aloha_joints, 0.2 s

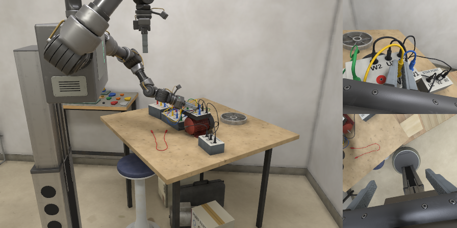R joints 138 -4 -87 109 -69 45 -147, 312 54 583, 0 0 -100, 0 -100 0, 110. L joints 53 61 -110 92 39 -23 -103, 602 425 189, 93 -12 -34, -13 -99 -1, 11. Torso joints 906. Base. Camera 303 -1136 709, 10 94 -34, 99 -10 0
[0.919, 1.058, -1.925, 1.609, 0.685, -0.398, -1.803, 0.10, 2.417, -0.073, -1.512, 1.898, -1.204, 0.777, -2.564, 1.00, 0.906, 0.000, 0.000, 0.000]

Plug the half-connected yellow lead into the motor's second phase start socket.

[0.900, 1.037, -1.922, 1.569, 0.692, -0.386, -1.792, 0.00, 2.416, -0.075, -1.518, 1.892, -1.204, 0.778, -2.571, 1.00, 0.906, 0.000, 0.000, 0.000]
